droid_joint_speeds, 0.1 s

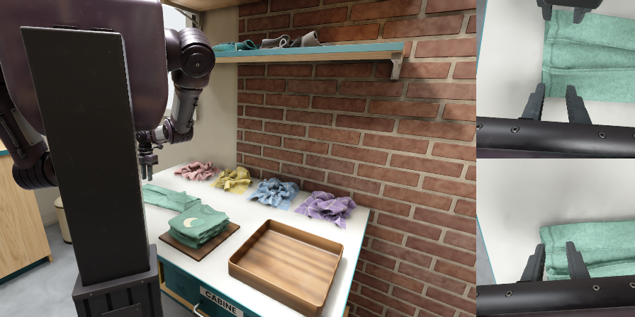R joints 33 -5 -13 46 -35 -79 -84, 562 -65 56, -5 5 -100, -74 -68 0, 28. L joints 3 -8 -16 82 -6 -71 -26, 490 14 55, 21 -23 -95, -73 -68 0, 29. Torso joints 889. Base. Camera -618 -91 530, 89 -34 -32, -35 -94 1

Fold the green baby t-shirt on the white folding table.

[0.03, 0.01, -0.05, -0.11, 0.05, 0.10, -0.02, 0.74, 0.01, 0.00, 0.02, -0.08, -0.01, 0.06, -0.01, 0.74, -0.001, 0.000, 0.000, 0.00]
